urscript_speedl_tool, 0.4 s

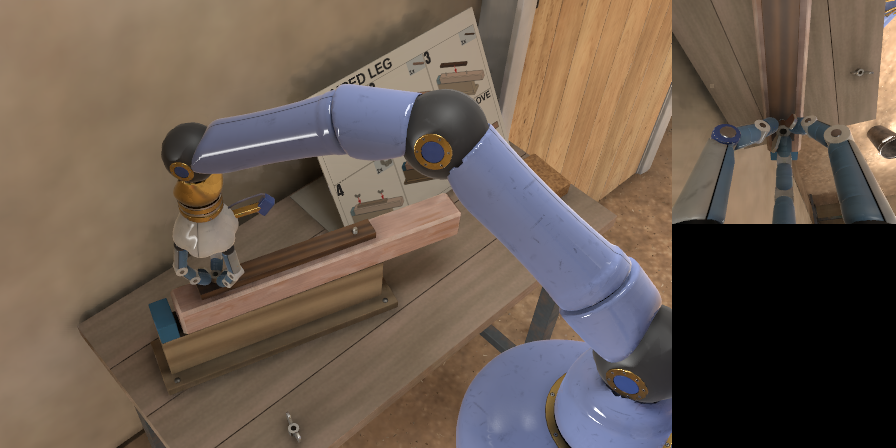R -190 954 716, -1 100 0, -11 0 -99, 13, tips 0 -16 146, 13 7 145, -11 7 145. Base. Camera 1153, -1 76 65, 100 1 0

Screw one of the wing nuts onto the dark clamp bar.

speedl(in_tool([0.001, -0.003, -0.004, 0.01, 0.00, 0.48]), a=5)
rq_move(255)
set_thumb([0.000, 0.000, 0.000])
set_index([0.000, 0.000, 0.000])
set_middle([0.000, 0.000, 0.000])
set_base([0.000, 0.000, 0.000])
